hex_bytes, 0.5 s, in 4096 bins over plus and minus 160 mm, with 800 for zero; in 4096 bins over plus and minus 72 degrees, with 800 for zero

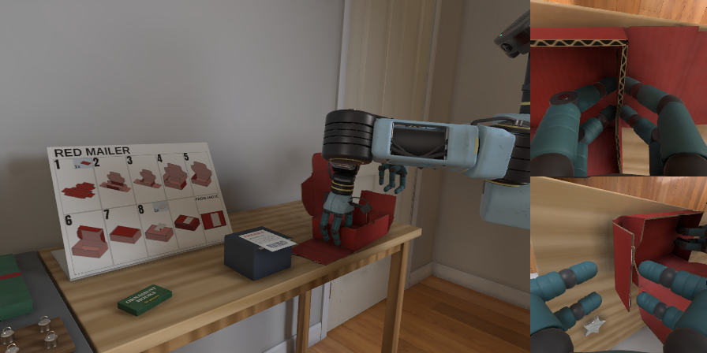R 419 242 1166, -39 83 -41, -55 -56 -62, 36, tips 19 -26 112, 19 26 112, -19 26 112, -19 -25 112. L 206 340 958, -7 100 6, -67 -1 -74, 0, tips 18 7 131, 19 -8 130, -19 -8 131, -19 7 131. Base. Camera 361, 1 18 98, 100 -4 0

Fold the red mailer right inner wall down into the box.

7D76F78407B681B802A63800800800800800800800800800800800800800800800800800800FFF800800800800800800800800800800800800800800800
